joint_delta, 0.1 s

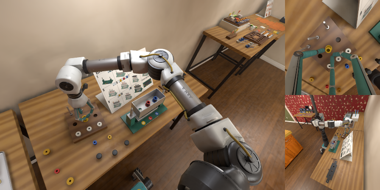R joints 99 16 -107 73 -78 78 44, 577 28 952, -1 0 -100, -98 -19 1, 22, tips 0 -38 200, 6 3 200, -6 3 200. Torso joints 380. Base. Camera 159 73 1627, 41 -48 -78, -63 -77 13

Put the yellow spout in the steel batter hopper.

R497501499501497495502499t500499500i500500500m500500500 B500500500
